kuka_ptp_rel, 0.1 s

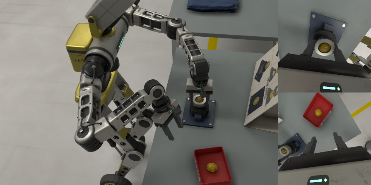R joints 70 76 -50 120 -104 99 60, 419 -366 188, 36 -14 -92, -37 -93 0, 57. L joints 87 -12 -85 52 -95 92 -23, 479 -113 86, 0 0 -100, -100 -5 0, 57. Torso joints 393. Base. Camera 596 -1171 1315, -24 64 -73, 97 24 -11

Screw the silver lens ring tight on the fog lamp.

L: PTP_REL {A1 0.17, A2 -0.05, A3 -0.32, A4 -0.07, A5 0.33, A6 -0.11, A7 -11.46}
L: GRIP(47.4)
